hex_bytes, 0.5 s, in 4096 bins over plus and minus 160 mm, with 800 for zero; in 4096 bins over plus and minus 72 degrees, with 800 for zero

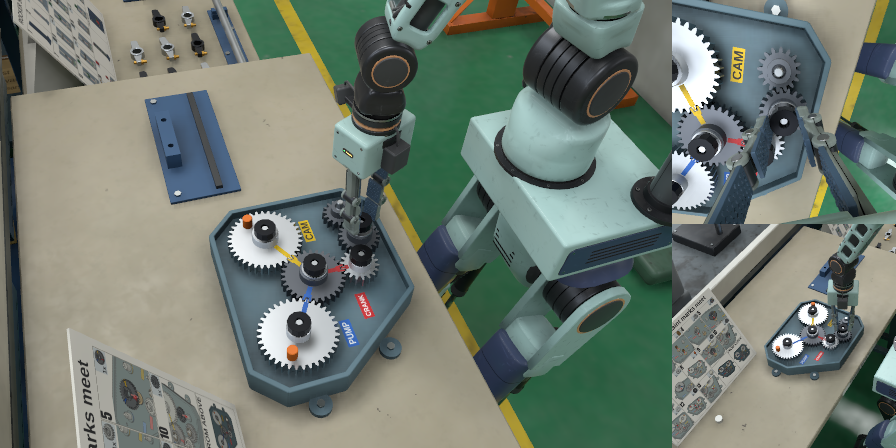R 90 727 653, 0 100 0, 71 -1 70, 31. Base. Camera 828, 5 75 65, 100 -7 0

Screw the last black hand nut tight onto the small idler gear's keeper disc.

800800800800800800AAA800800800
